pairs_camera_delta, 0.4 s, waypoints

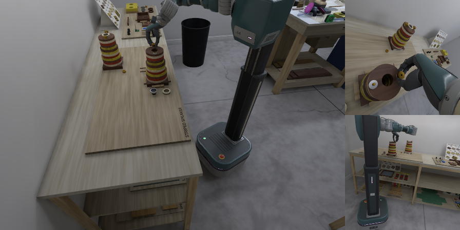R -107 -409 1089, 1 71 71, -82 -40 41, 17, tips 15 30 124, 24 62 125, 7 62 125, -10 43 56, -22 42 51. Base. Camera 1584, -1 -70 -71

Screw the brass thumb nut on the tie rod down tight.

position x=+1 y=+1 z=-1 rotation rx=+0.5 ry=+13.2 rz=+13.4 grip=-15 thumb thumb_x=+3 thumb_y=+12 thumb_z=-3 index index_x=-2 index_y=-7 index_z=-2 middle middle_x=+0 middle_y=-7 middle_z=-3 ring ring_x=+0 ring_y=+0 ring_z=+0 little little_x=+0 little_y=+0 little_z=+0 | base forward=+0 left=+0 turn_left=+0.0
